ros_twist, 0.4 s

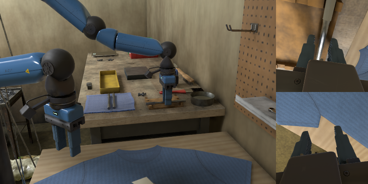R 592 -109 92, -2 0 -100, 100 -4 -2, 44. L 602 456 29, 0 0 -100, 66 -75 0, 27. Base. Camera 1074 -504 450, -51 79 -33, 84 54 -3

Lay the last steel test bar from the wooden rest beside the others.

right_twist: {linear: {x: 0.000, y: 0.000, z: 0.000}, angular: {x: 0.00, y: 0.00, z: 0.00}}
right_gripper: {position: 0.044}
left_twist: {linear: {x: 0.000, y: 0.001, z: -0.004}, angular: {x: 0.00, y: 0.01, z: 0.00}}
left_gripper: {position: 0.000}
cmd_vel: {linear: {x: 0.000, y: 0.000}, angular: {z: 0.000}}
